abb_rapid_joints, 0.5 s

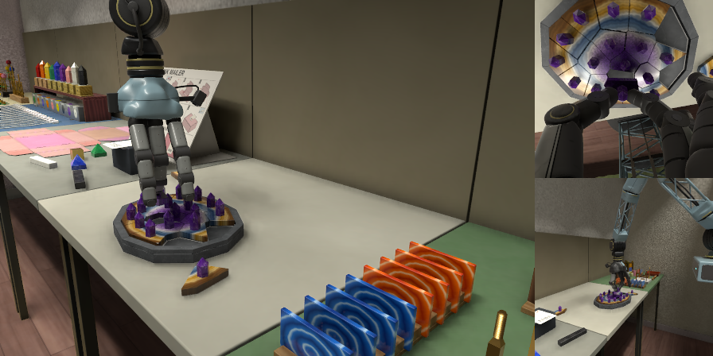R joints -32 46 -36 119 48 31 66, 613 8 955, -1 -5 -100, -26 -96 5, 10, tips 0 -19 175, 30 94 176, 0 13 178, -30 95 176. Torso joints 646. Base. Camera 279 -646 1171, 65 70 -29, 74 -68 1
MoveAbsJ [-31.6,45.8,-35.9,119.5,47.7,30.7,66.1], vmax, fine, tool0;
g_MoveTo 9.6;
Set_thumb [0.0,-19.5,175.3];
Set_index [30.3,94.2,176.3];
Set_middle [0.0,13.4,177.7];
Set_ring [-30.3,94.6,175.8];
Set_torso [645.9];
Set_base [0.0,0.0,0.0];

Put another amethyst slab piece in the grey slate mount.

MoveAbsJ [-30.8,48.7,-34.8,119.1,51.7,29.3,70.6], vmax, fine, tool0;
g_MoveTo 0.0;
Set_thumb [0.0,-6.0,170.3];
Set_index [30.3,94.0,176.3];
Set_middle [0.0,-6.5,168.6];
Set_ring [-30.3,94.5,175.8];
Set_base [0.1,0.0,0.0];
